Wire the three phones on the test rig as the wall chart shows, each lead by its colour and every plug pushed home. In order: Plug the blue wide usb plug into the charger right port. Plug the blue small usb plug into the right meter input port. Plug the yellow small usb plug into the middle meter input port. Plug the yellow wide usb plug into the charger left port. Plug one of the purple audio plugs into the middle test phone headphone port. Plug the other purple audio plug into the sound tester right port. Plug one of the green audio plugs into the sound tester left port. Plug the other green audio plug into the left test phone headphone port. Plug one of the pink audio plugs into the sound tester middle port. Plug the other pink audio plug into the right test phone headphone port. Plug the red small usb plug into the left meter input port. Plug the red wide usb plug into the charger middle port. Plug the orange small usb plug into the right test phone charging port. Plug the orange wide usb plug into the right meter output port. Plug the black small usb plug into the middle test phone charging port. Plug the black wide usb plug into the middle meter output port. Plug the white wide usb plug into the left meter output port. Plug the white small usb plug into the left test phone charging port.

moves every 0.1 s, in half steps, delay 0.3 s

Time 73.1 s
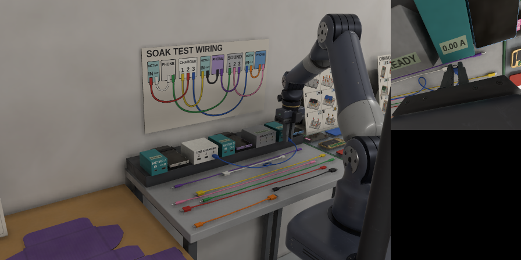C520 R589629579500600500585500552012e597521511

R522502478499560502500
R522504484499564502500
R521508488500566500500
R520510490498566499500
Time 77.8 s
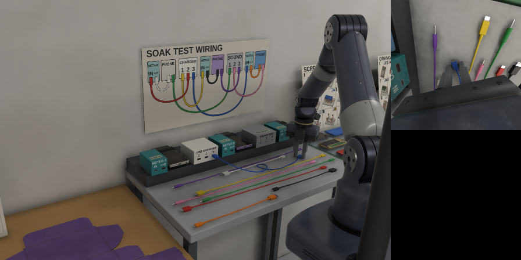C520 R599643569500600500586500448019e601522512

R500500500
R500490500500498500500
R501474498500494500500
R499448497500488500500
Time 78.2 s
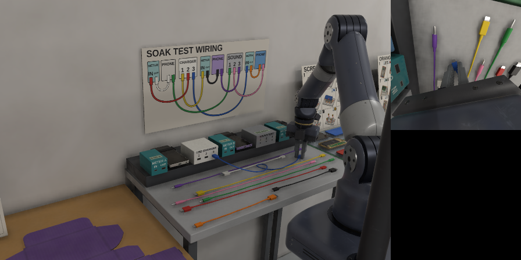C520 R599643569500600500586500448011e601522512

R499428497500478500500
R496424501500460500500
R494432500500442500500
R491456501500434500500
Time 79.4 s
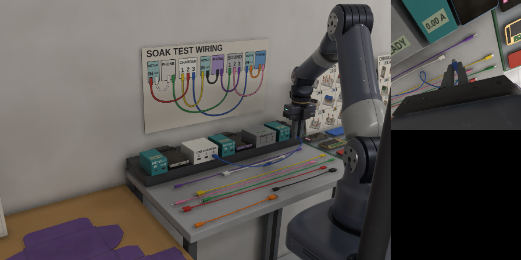C520 R594624571500600499590500543011e600515504

R487512519
R492506510
hold
hold
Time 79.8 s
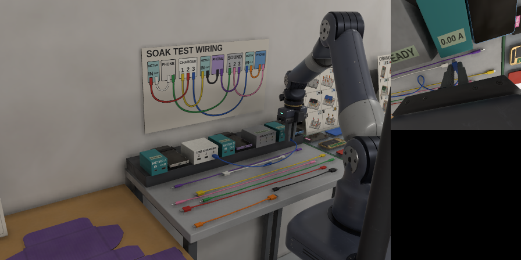C520 R590628578500600500584500554011e598520510

hold
R498498506500498500500
R494498513
R491498514
R491500514
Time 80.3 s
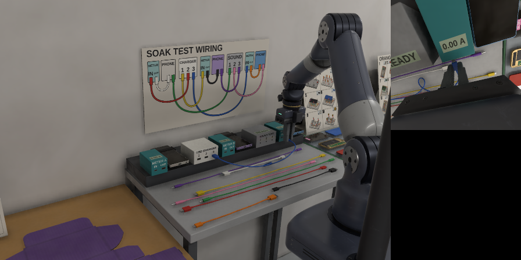C520 R589629579500600500584500554011e597521511

R491500514
R490500518
R490498518
R495498509
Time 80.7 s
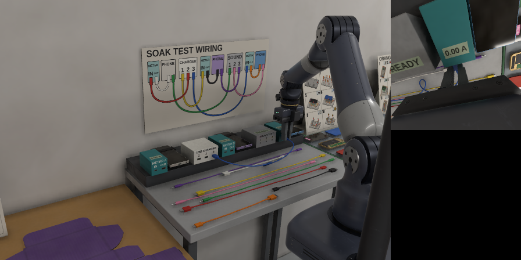C520 R588629581501600499584500554011e596523513

R498498506
R499498502
R500498500
R503498499
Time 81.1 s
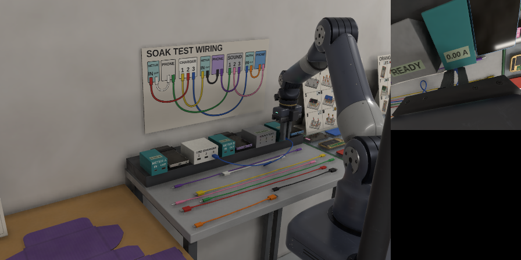C520 R587629582501600499584500554011e596524514

R503498497
hold
hold
R501498496500500500514
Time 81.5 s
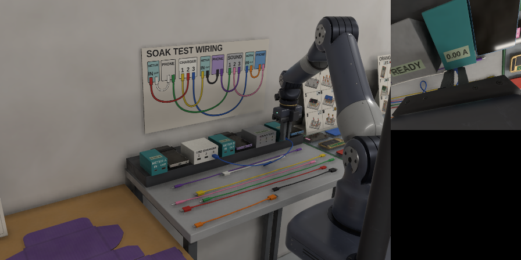C520 R587629582500600500584500554011e596523513

R501498496500500500505
hold
hold
R503494499
R503482499
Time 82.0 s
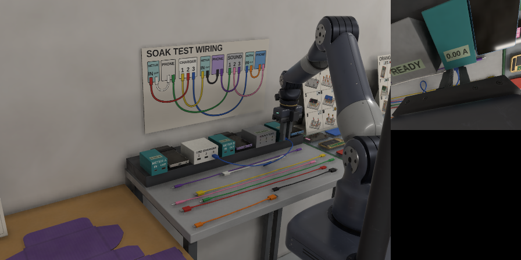C520 R587629582500600500584500554016e596523513

R508466494500508500524
R518450489500520500500
R534450488500536500500
R545468486498554499500
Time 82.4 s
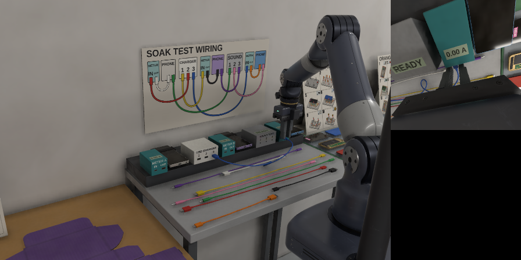C520 R587627582500600500584500554016e596522512

R551488486498564499500
R553496489500566500500
R555498489500566500500
R553498487500568500500
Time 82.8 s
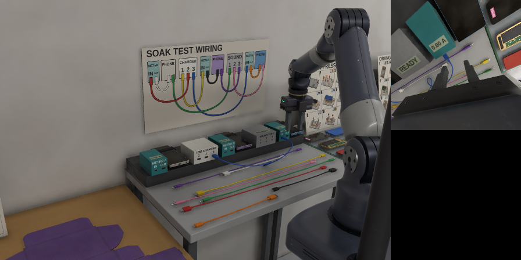C520 R595618579500600500597500524040e600518507

R553496489500566500500
R553496489500566500500
R553500487500568500500
R551506486500566500500
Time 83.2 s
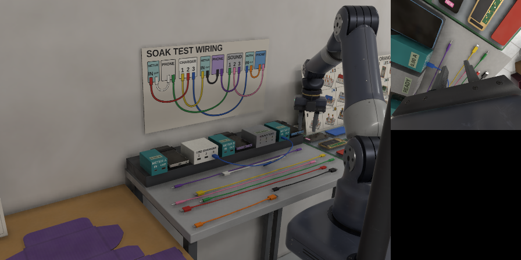C520 R607618576500600500596500473040e605516505

R548516489500562500500
R543530492498554499500
R530536493499536497500
R512530496501516498500
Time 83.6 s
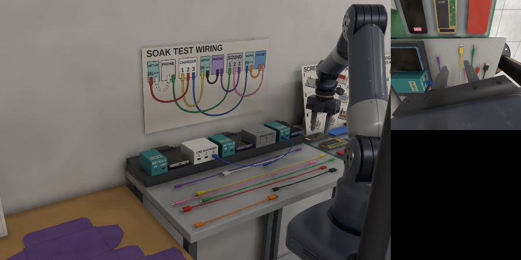C520 R618619574500600500571500430040e610515504

R503518497
R501510498
hold
hold
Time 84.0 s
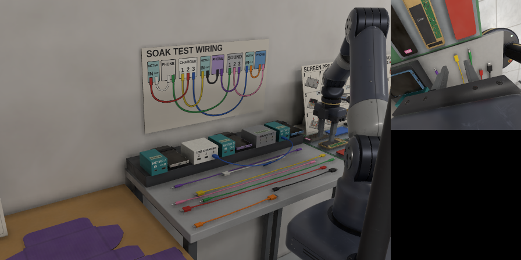C520 R623626573500600499553499415040e613517506

hold
R496504494500500500478
R490512492
R488530492
R492546493
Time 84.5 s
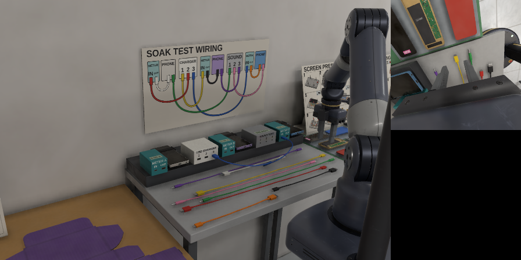C520 R623627573500600500554499416040e613517507

R497550497
R499546497
R501536498
R500528500
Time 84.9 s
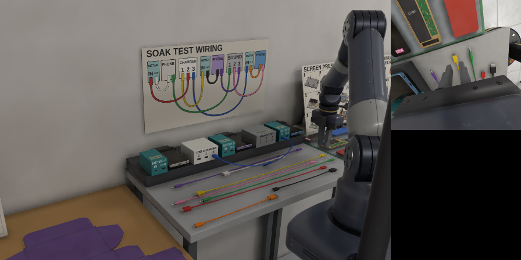C520 R621633572500600499554499416018e612519509

R500518500
R500508500500500500482
R501502498
hold
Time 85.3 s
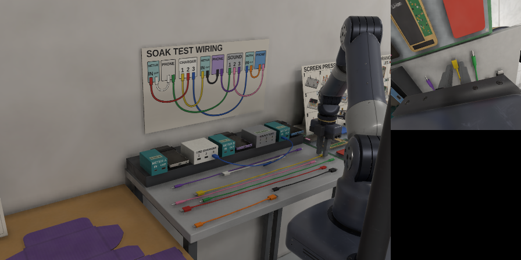C520 R621642572500600499554499416018e613523513

hold
R499498497
R498488495500498500500
R497474490502494501500
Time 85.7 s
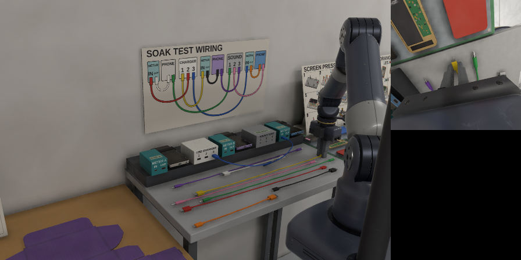C520 R621643572500600499554499416011e613524514

R494448481502486501500
R487430470500478500500
R471424456498468499500
R455432446498460499500
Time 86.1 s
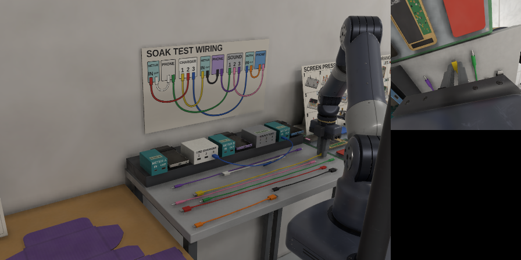C520 R621640571500600500556500417011e613522512

R439450439500454500500
R425470434499450502500
R419484434497450501500
R418492438498450499500
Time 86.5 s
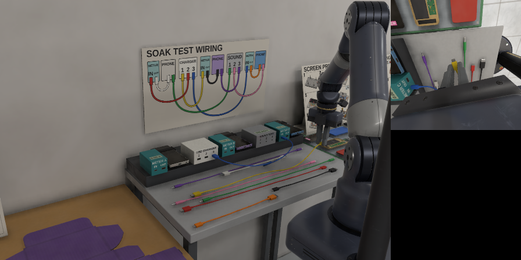C520 R615625562501600500573499432011e609512499

R414496443500450500500
R411496446499452502500
R407498451499452502500
R405500457499452502500
